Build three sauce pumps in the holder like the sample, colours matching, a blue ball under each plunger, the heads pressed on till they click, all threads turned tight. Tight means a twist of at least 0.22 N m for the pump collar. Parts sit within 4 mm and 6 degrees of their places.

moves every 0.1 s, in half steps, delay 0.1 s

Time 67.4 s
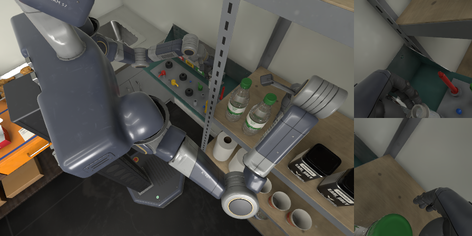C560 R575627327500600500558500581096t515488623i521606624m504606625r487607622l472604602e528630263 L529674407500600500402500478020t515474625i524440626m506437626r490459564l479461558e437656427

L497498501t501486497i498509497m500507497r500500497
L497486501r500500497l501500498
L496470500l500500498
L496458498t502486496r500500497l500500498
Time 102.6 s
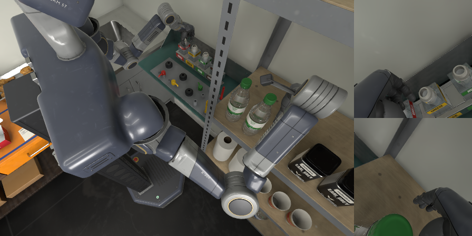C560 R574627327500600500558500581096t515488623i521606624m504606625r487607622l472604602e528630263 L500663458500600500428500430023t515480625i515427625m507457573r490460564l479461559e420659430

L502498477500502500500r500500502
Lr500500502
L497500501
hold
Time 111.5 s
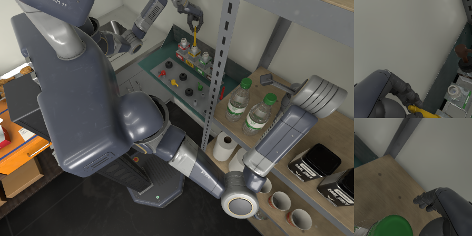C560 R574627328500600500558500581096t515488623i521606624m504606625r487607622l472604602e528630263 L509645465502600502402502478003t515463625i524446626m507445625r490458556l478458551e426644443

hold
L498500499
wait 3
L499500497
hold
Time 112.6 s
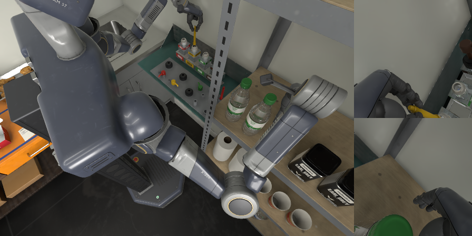C560 R574627328500600500558500581096t515488623i521606624m504606625r487607622l472604602e528630263 L509646466502600502402502478003t515463625i524446626m507445625r490458556l478458551e426644443

L496504498498500499500
L498506499498500499500
L498508499498500499500
L496508498
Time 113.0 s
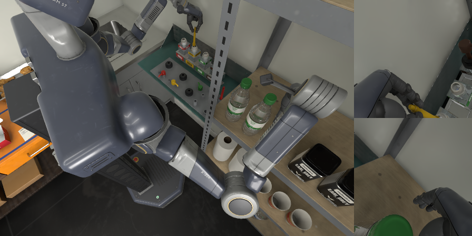C560 R574627328500600500558500581096t515488623i521606624m504606625r487607622l472604602e528630263 L509647466502600501402502478002t516463624i525446626m507445625r490457556l478458551e425645442

L496510498
L498510499
L498510499
L498498499500500500500
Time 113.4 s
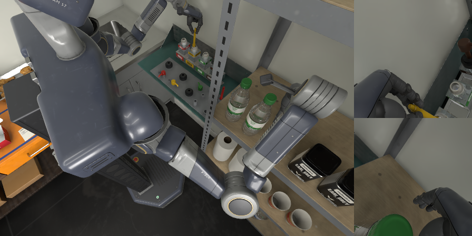C560 R574627327500600500558500581096t515488623i521606624m504606625r487607622l472604602e528630263 L509648466503600501403503478002t516462624i525446626m507446625r490457556l478458551e425646442

L496498500
L497500501
hold
hold
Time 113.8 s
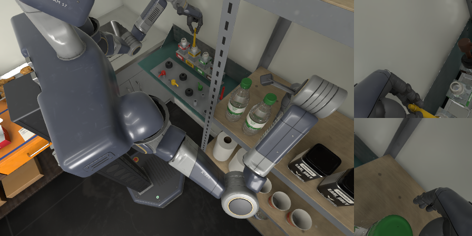C560 R575627328500600500558500581096t515488623i521606624m504606625r487607622l472604602e528630263 L509648466503600501402503478002t516462624i525446626m507445625r490457556l478458551e425646442

Lt502489496i497508496
hold
hold
L497488501
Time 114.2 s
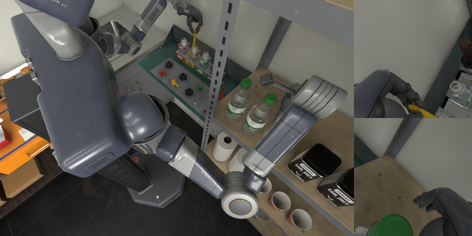C560 R574627328500600500558500581096t515488623i521606624m504606625r487607622l472604602e528630263 L509648466503600501402503478002t516463624i524445626m506446625r490457556l478458551e425646442

L496480498
L496484498
hold
hold
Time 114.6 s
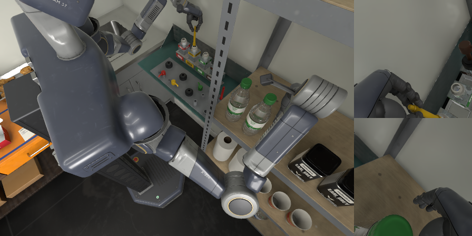C560 R574627328500600500558500581096t515488623i521606624m504606625r487607622l472604602e528630263 L509646466503600501402503478002t516463624i524445626m506446625r490457556l478458551e426645443

L498498499
hold
L498502499
L496504500501502498500
L496506500502502496500
L496506500503500497500
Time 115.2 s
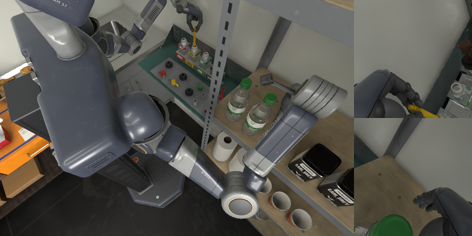C560 R574627328500600500558500581096t515488623i521606624m504606625r487607622l472604602e528630263 L509647466504600501402504479002t516463624i524445626m506446625r490457556l478458551e425646442

L496508498
L496510498501500498500
L498510499
L497510501
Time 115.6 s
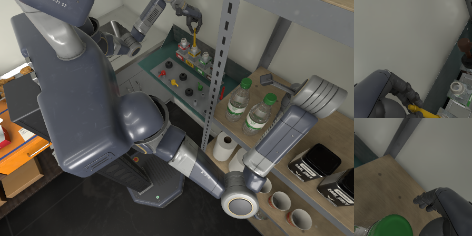C560 R574627328500600500558500581096t515488623i521606624m504606625r487607622l472604602e528630263 L509649466505600502402505479002t516463624i524445626m506446625r490457556l478458551e424647441

L496510500
L496510498
L498510499
L498510499
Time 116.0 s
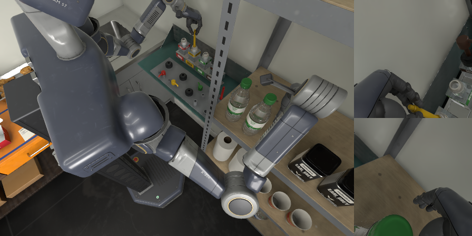C560 R574627328500600500558500581096t515488623i521606624m504606625r487607622l472604602e528630263 L509651466505600502402505479002t516463624i524445626m506446625r490457556l478458551e423649440

L498510499
L496508498
L496508498
L498510499
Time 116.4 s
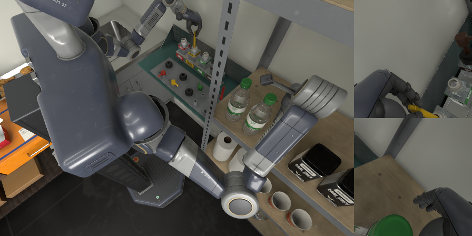C560 R574627328500600500558500581096t515488623i521606624m504606625r487607622l472604602e528630263 L509653466505600502402505479002t516463624i524445626m506446625r490457556l478458551e423650439

L497510501
L497510501
L498510499
L498510499
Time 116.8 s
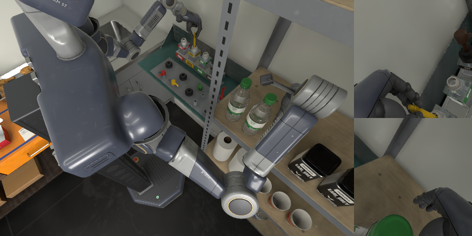C560 R574627328500600500558500581096t515488623i521606624m504606625r487607622l472604602e528630263 L509656466505600502402505479002t516463624i524445626m506446625r490457556l478458551e422651438

L496508498
L496508498
L498508499
L498510499
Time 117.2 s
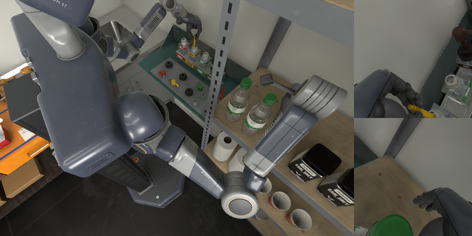C560 R574627328500600500558500581096t515488623i521606624m504606625r487607622l472604602e528630263 L509658466505600502402505479002t516463624i524445626m506446625r490457556l478458551e422652437

L498510499
L498510499
L496510498
L496508498t501489497
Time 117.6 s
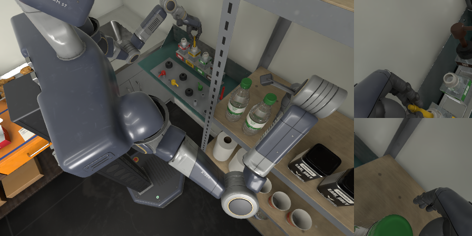C560 R574627328500600500558500581096t515488623i521606624m504606625r487607622l472604602e528630263 L509661466505600502402505479002t516463624i524445626m506446625r490457556l478458551e421654436

L497508501
L497510501
L498510499
L498510499
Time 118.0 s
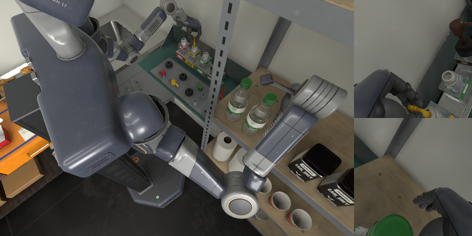C560 R574627328500600500558500581096t515488623i521606624m504606625r487607622l472604602e528630263 L509663466505600502402505479002t516463624i524445626m506446625r490457556l478458551e421655435

hold
hold
hold
hold
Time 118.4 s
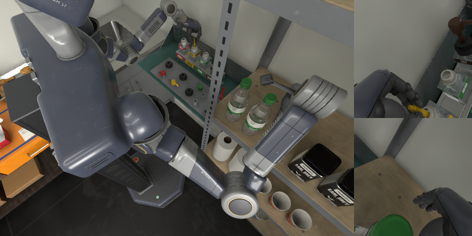C560 R574627328500600500558500581096t515488623i521606624m504606625r487607622l472604602e528630263 L509664466505600502402505479002t516463624i524445626m506446625r490457556l478458551e421655435

Lt500494498i499504499m500503499
L496498498t500501500i500501500m500501500
Lt500502500i500499500m500498500
L498496499t500503500i500497500m500497500
L499484497t500503500i500496500m500495500
L498472490t500507500i500491500m500491500r500501502l500501501
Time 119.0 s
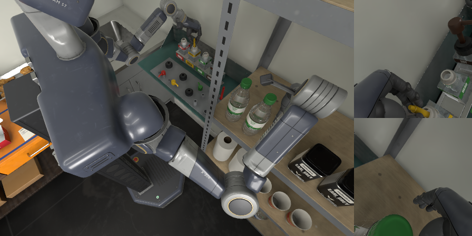C560 R574627328500600500558500581096t515488623i521606624m504606625r487607622l472604602e528630263 L509663466505600502402505479008t516466625i525443626m507443625r490457556l478458551e421654435

L501474459t500514500i499484500m500484500r500501504l501503503
L507484426499500502500m500486500l500502505e508506493
L510492406r500501507e510510487
L510494399t499503500r500501505l500500502
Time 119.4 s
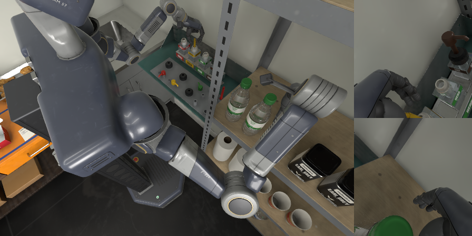C560 R574627328500600500558500581096t515488623i521606624m504606625r487607622l472604602e528630263 L510659455504600502402505479035t516478625i524428626m507428625r490458560l479461555e422655434

L513496398499500502500r500501505l500500502
L515498399
L517498400497500501500
L521498400497500501500l501500502
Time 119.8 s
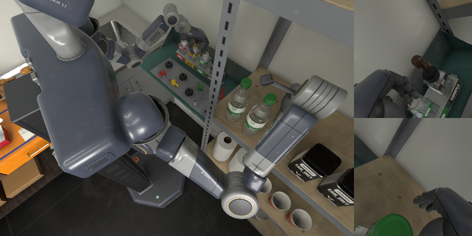C560 R575627327500600500558500581096t515488623i521606624m504606625r487607622l472604602e528630263 L513658432503600502402504479039t515480625i524426626m507426625r490460566l478461557e428658429

L527496402499500502500
L530496404499500502500e550484492
L536498406499500502500l500500501
L539500408499500502500l500500501
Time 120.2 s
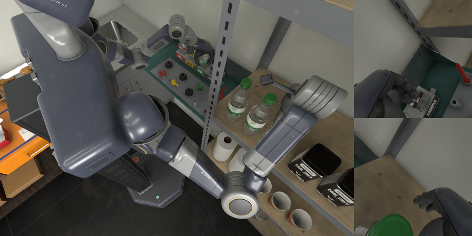C560 R575627327500600500558500581096t515488623i521606624m504606625r487607622l472604602e528630263 L520658411502600501402502478039t515480625i524426626m507426625r490460566l479461559e438656426

L538508410499500502500
L538520412497500501500
L531536422497500501500
L523546434
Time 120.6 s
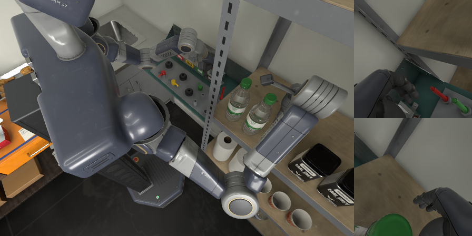C560 R575627327500600500558500581096t515488623i521606624m504606625r487607622l472604602e528630263 L529661391500600500402500478039t515480625i524426626m507426625r490460566l479461559e449654419

L512542455e506506483
L504532476
L500516491
hold
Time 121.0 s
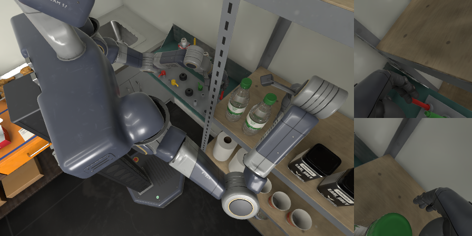C560 R575627327500600500558500581096t515488623i521606624m504606625r487607622l472604602e528630263 L532669382500600500402500478039t515480625i524426626m507426625r490460566l479461559e449655416

hold
hold
L497500501
L497502501t500495500i500506500m500505500
L496510500t500494500i500507500
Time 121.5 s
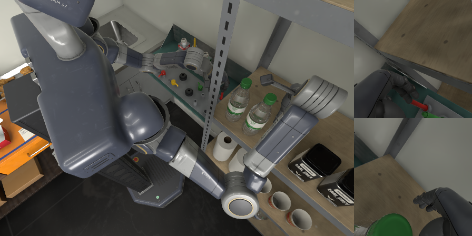C560 R575627327500600500558500581096t515488623i521606624m504606625r487607622l472604602e528630263 L532670382500600500402500478037t515479625i524427626m507427625r490460566l479461559e449655416

L496522500t500494500i500507500m500505500
L496532500t500494500i500507500m500506500
L497538501t500495500i500507500m500505500
L497534501t500495500i500507500m500506500
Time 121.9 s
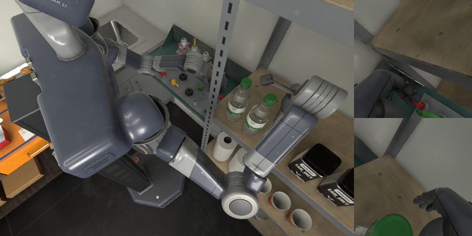C560 R575627327500600500558500581096t515488623i521606624m504606625r487607622l472604602e528630263 L532676382500600500402500478021t515472625i524437626m507435626r490460566l479461559e446658415

L496526500t500495500i500507500m500506500
L497514501t500495500i500507500m500506500
Lt500494500i500508500m500506500
Lt500494500i500507499m500506500
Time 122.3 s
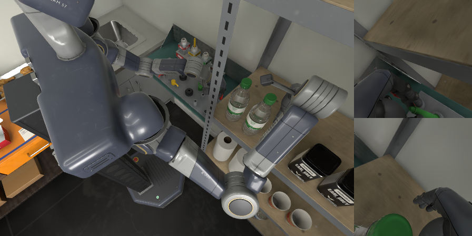C560 R575627327500600500558500581096t515488623i521606624m504606625r487607622l472604602e528630263 L532680382500600500402500478008t515466625i524445627m507442626r490460566l479461559e444660414

Lt500496500i500504499m500506500
Lt500497499i499504499m500501499
Lt501492497i499505498m500502498
Lt501488496i498507498m499504497r500500497l500500498
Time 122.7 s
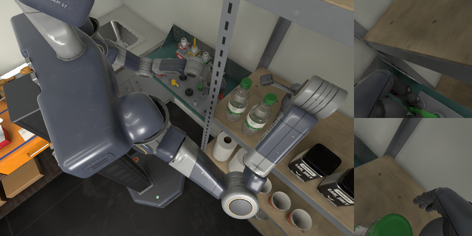C560 R575627327500600500558500581096t515488623i521606624m504606625r487607622l472604602e528630263 L532680382500600500402500478004t514465625i524448626m507444626r490460566l479461559e444660414

Lt501489497l501500497
hold
Lt502491497m500505498r500500497l501499497
hold
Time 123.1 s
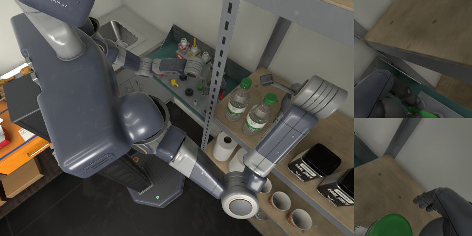C560 R575627327500600500558500581096t515488623i521606624m504606625r487607622l472604602e528630263 L532680382500600500402500478002t514463625i524449626m506444625r490460563l479461556e444660414

hold
Lt502490497m500506497r500500497l500500498
L497498503l500500498
Ll500500498
Lt502489497r499499498l500499498
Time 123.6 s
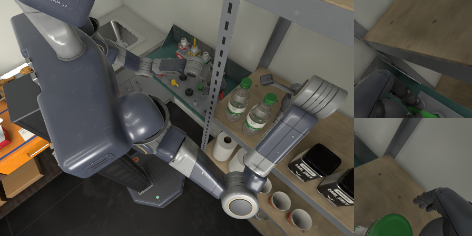C560 R575627327500600500558500581096t515488623i521606624m504606625r487607622l472604602e528630263 L532680382500600500402500478002t514464624i524449626m506444625r491460559l479460553e444660414

hold
Lr500499498
L496490500r500499499l500499499
L496478500t502488496r500499499
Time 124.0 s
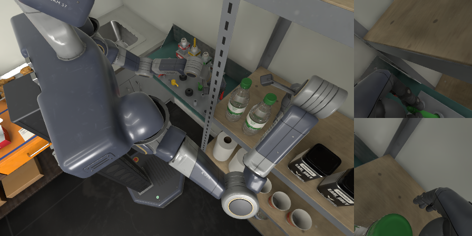C560 R575627327500600500558500581096t515488623i521606624m504606625r487607622l472604602e528630263 L532679382500600500402500478002t514464625i524449626m506444625r490459557l479459552e444659414

L494464508
L488454526r500499499
L482450549i498506498m499507497
L473452569e486488535
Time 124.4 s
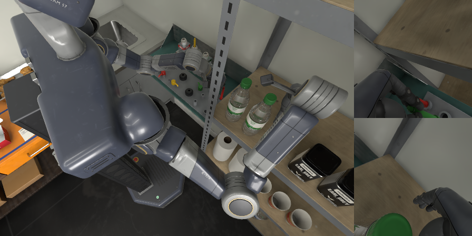C560 R575627327500600500558500581096t515488623i521606624m504606625r487607622l472604602e528630263 L530671387500600500402500478002t514463624i524449626m506444625r490458556l478458551e445657417

L469452583503500499500
L471452588
L476454588
L482456588
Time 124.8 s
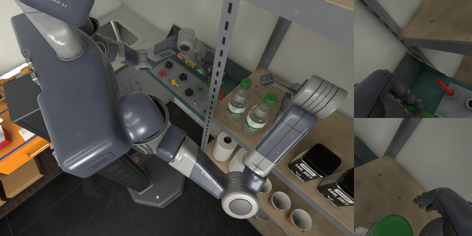C560 R574627328500600500558500582096t515488623i521606624m504606625r487607622l472604602e528630263 L525660406501600501402501478001t514463624i524449626m506444625r490458556l478458551e440655425

L488458591502500501500
L493458593503500499500
L496460592503500499500
L497460593e496464538
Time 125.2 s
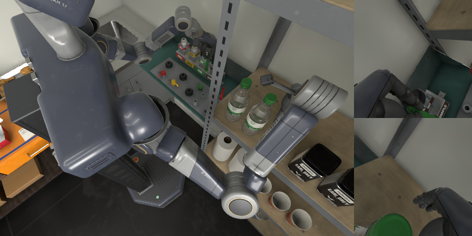C560 R575627327500600500558500581096t515488623i521606624m504606625r487607622l472604602e528630263 L523651427501600502402501478001t514463624i524449626m506444625r490458556l478458551e439650432

L500462592503500499500e496462538
L500466588
L499480570
L498496548
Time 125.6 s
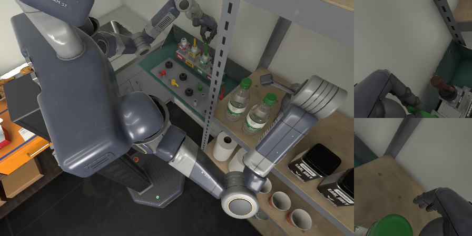C560 R575627328500600500558500581096t515488623i521606624m504606625r487607622l472604602e528630263 L524645445501600503402502479001t514463624i524449626m506444625r490458556l478458551e438643439

L497506525
L498504510
L497500501
hold
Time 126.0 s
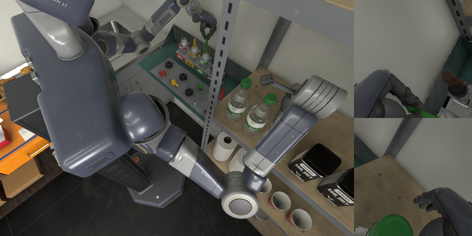C560 R575627328500600500558500581096t515488623i521606624m504606625r487607622l472604602e528630263 L524646449501600504402502478001t514463624i524449626m506444625r490458556l478458551e437643439

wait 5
L496500498498500499500
L496504498
L496506500497500497500
L497508501497500497500
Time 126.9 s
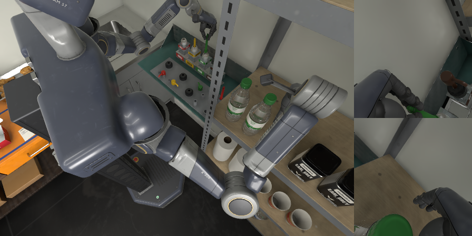C560 R575627327500600500558500581096t515488623i521606624m504606625r487607622l472604602e528630263 L524647448502600502402503478001t514463624i524449626m506444625r490458556l478458551e436644439

L497508501496500498500
L498508499
L496508498
L496510498
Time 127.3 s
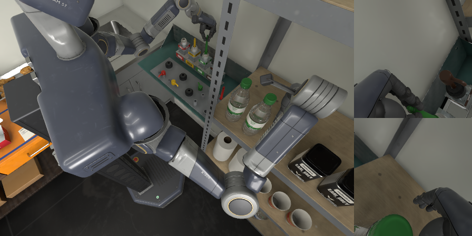C560 R575627328500600500558500581096t515488623i521606624m504606625r487607622l472604602e528630263 L524649448503600501402503478001t514463624i524449626m506444625r490458556l478458551e436645438

L498510499
L497510501
L496510500
L496508500
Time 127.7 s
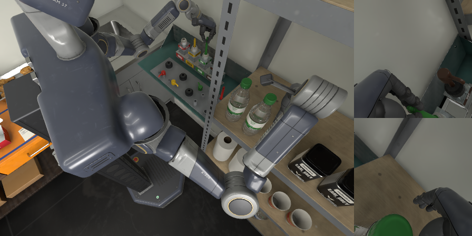C560 R575627328500600500558500581096t515488623i521606624m504606625r487607622l472604602e528630263 L524651448503600501402503478001t514463624i524449626m506444625r490458556l478458551e435647437

L498508499
L498510499
L498510499
L497508501
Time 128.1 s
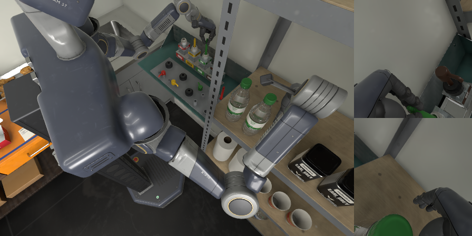C560 R575627328500600500558500581096t515488623i521606624m504606625r487607622l472604602e528630263 L524653448503600500402503478001t514463624i524449626m506444625r490458556l478458551e434648436

L496510500
L496510500
L497510501
L498510499
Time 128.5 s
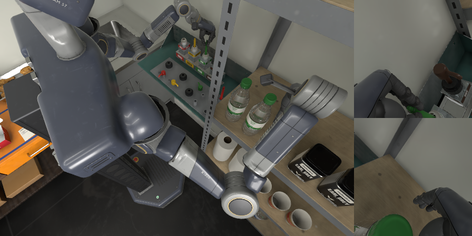C560 R575627328500600500558500581096t515488623i521606624m504606625r487607622l472604602e528630263 L524656448503600501402503478001t514463624i524449626m506444625r490458556l478458551e433649436

L496510498
L496508498
L497508501
L497510501
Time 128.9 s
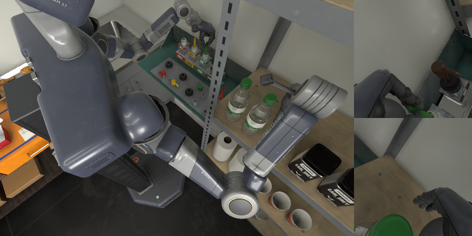C560 R575627327500600500558500581096t515488623i521606624m504606625r487607622l472604602e528630263 L524658448503600501402503478001t514463624i524449626m506444625r490458556l478458551e433650435

L496510500
L496510498
L498508499
L497508501
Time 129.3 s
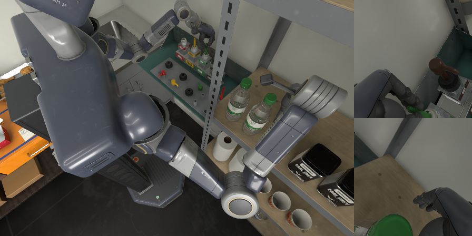C560 R575627328500600500558500581096t515488623i521606624m504606625r487607622l472604602e528630263 L524660448503600501402503478001t514463624i524449626m506444625r490458556l478458551e432652434

L497510501
L497510501
L498510499t501488496i499505498
L496510498
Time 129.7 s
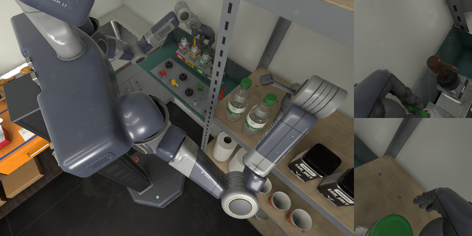C560 R575627328500600500558500581096t515488623i521606624m504606625r487607622l472604602e528630263 L524663448503600501402503478001t514463624i524450626m506444625r490458556l478458551e431653433

L496508498
hold
Li499500500m500508496
hold
